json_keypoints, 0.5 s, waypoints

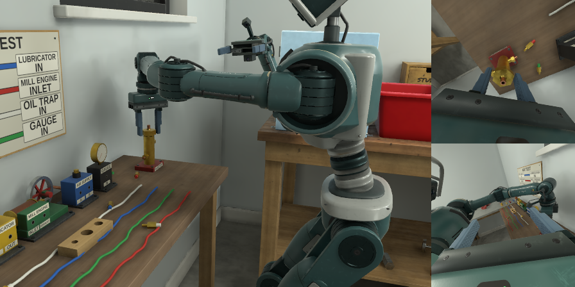R 323 -201 366, 17 98 -7, 98 -17 -10, 110. L 550 -22 121, -1 -1 -100, 64 77 -1, 48. Base. Camera -18 1129 438, 28 -92 -27, -95 -30 2
{"right": {"points": [302.9, -319.0, 374.4, 259.1, -189.8, 372.3, 386.6, -212.2, 359.7]}, "left": {"points": [551.2, -20.8, 241.1, 572.5, 4.6, 120.8, 528.4, -47.8, 121.4]}, "base": [0.0, 0.0, 0.000]}

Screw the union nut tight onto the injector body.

{"left": {"points": [551.2, -21.0, 241.1, 540.3, 11.1, 121.0, 560.7, -54.3, 121.2]}}
